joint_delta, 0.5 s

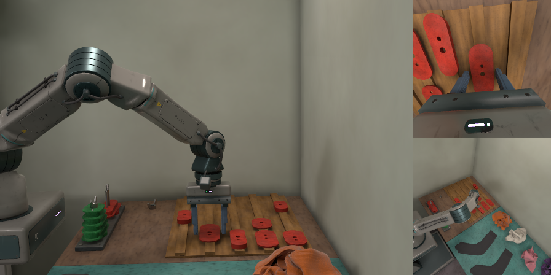R joints 35 57 52 98 -54 54 -50, 596 6 26, -1 1 -100, -100 0 1, 61. Torso joints 498. Base. Camera 605 -1321 478, -1 99 -16, 100 0 -3

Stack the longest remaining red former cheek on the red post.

R499502497501498496501481 B500500500
